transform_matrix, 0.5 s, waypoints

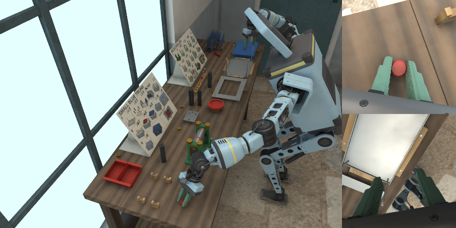R 381 -393 205, 0 0 -100, -75 -67 -1, 52. L 430 876 18, 25 47 -85, 87 -49 -1, 23. Base. Camera 133 1520 1083, 34 -70 -62, -92 -38 -7
right matrix: 0.666 -0.746 0.004 0.381 -0.746 -0.666 0.004 -0.393 0.000 -0.005 -1.000 0.205; gripper: 0.052
left matrix: 0.420 0.873 0.249 0.430 0.737 -0.488 0.468 0.876 0.530 -0.013 -0.848 0.018; gripper: 0.023
base: 0.000 0.000 0.000

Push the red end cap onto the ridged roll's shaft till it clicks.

left matrix: 0.014 0.975 0.223 0.452 0.841 -0.132 0.524 0.834 0.540 0.180 -0.822 0.112; gripper: 0.011
